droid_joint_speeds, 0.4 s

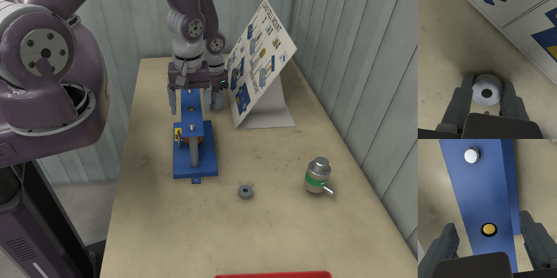R joints -31 53 -12 132 -165 -6 123, 335 -15 152, -1 3 -100, 96 -28 -2, 76. L joints -5 58 34 70 -1 18 19, 468 156 21, 0 0 -100, 23 -97 0, 35. Torso joints 847. Base. Camera 158 -638 618, 25 70 -67, 93 -36 -2

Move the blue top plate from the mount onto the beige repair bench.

[0.00, 0.00, 0.00, -0.01, 0.01, 0.00, -0.01, 0.60, 0.00, 0.00, 0.00, 0.00, 0.00, 0.00, 0.00, 0.73, 0.000, 0.000, 0.000, 0.000]
